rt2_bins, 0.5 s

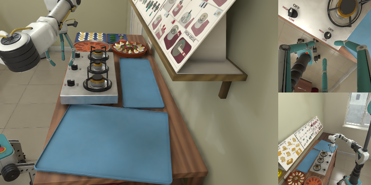R 404 -341 195, 0 -1 -100, -55 -84 0, 68, tips 0 -40 200, 35 20 200, -35 20 199. Base. Camera -37 -1284 665, 61 59 -53, 72 -69 8

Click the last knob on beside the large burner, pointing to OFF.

1 128 128 128 128 128 128 157 128 128 128 128 128 128 128 128 128 128 128 128
